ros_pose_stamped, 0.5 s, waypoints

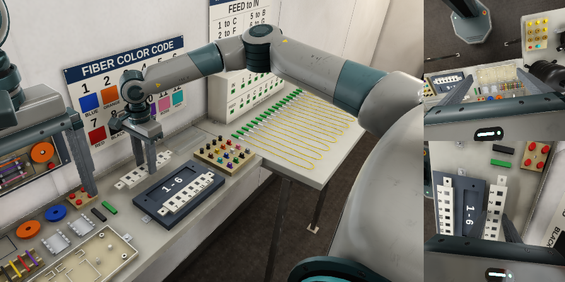R 700 -76 61, 1 0 -100, 100 5 1, 43. L 453 260 316, 0 0 -100, 0 100 0, 128. Base. Camera 98 319 627, 54 -63 -56, -76 -65 0
right_pose: {position: {x: 0.7002, y: -0.0764, z: 0.0613}, orientation: {x: 0.690, y: 0.723, z: 0.003, w: 0.005}}
right_gripper: {position: 0.0435}
left_pose: {position: {x: 0.4531, y: 0.2603, z: 0.3164}, orientation: {x: 0.001, y: -1.000, z: 0.001, w: 0.001}}
left_gripper: {position: 0.1280}
base: {forward: 0.0000, left: 0.0000, turn_left: 0.000}

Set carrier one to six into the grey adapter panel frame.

right_pose: {position: {x: 0.6198, y: -0.1050, z: 0.0514}, orientation: {x: 0.699, y: 0.715, z: -0.001, w: -0.001}}
right_gripper: {position: 0.0338}
left_pose: {position: {x: 0.4530, y: 0.2600, z: 0.3165}, orientation: {x: 0.001, y: -1.000, z: 0.001, w: 0.000}}
base: {forward: 0.0000, left: -0.0001, turn_left: 0.000}
